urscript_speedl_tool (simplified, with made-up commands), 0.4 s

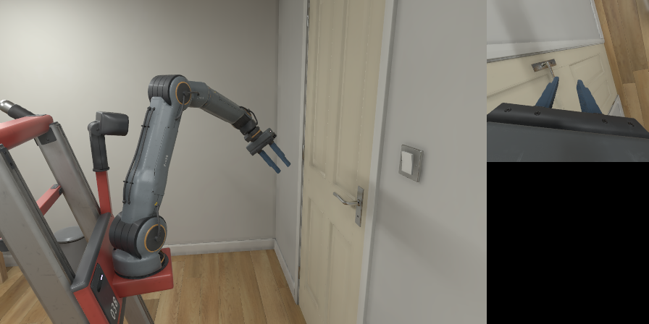R 163 356 1302, 65 76 -9, -67 62 41, 46. Camera 1641, 0 25 97, 100 1 0

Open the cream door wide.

speedl(in_tool([-0.069, -0.068, 0.205, 0.30, -0.30, -0.57]), a=5)
rq_move(163)
